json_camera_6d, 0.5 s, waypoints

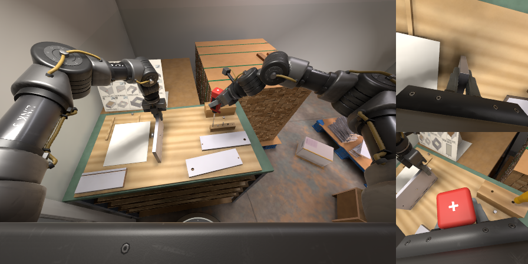R 78 -144 638, -53 15 83, 60 -63 49, 42. L -219 -77 743, 0 61 79, 99 -9 7, 16. Base. Head 0 52. Camera 1514, 0 -61 -79
{"right": {"position": [0.078, -0.144, 0.638], "rotation": [-0.598, -0.762, -0.248, 0.599, -0.630, 0.494], "gripper": 0.042}, "left": {"position": [-0.219, -0.077, 0.743], "rotation": [-0.111, -0.788, 0.605, 0.994, -0.090, 0.065], "gripper": 0.016}, "base": [0.000, 0.000, 0.000], "head": [0.000, 0.909]}

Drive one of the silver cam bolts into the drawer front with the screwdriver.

{"right": {"position": [0.079, -0.142, 0.641], "rotation": [-0.602, -0.761, -0.239, 0.599, -0.629, 0.495], "gripper": 0.032}, "left": {"position": [-0.219, -0.077, 0.743], "rotation": [-0.112, -0.785, 0.609, 0.994, -0.092, 0.064], "gripper": 0.000}, "base": [0.000, 0.000, -0.001], "head": [0.000, 0.909]}
